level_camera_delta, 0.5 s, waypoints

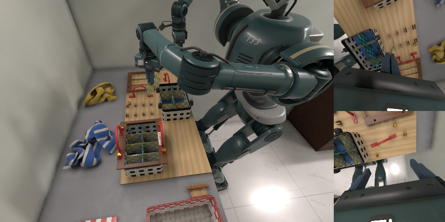R 59 409 850, 0 100 0, -14 0 99, 110. L -71 418 591, 0 100 0, -90 0 43, 2. Base. Camera 614, 0 72 70, 100 0 0

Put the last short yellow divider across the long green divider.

R500499500 L550503516500568499498
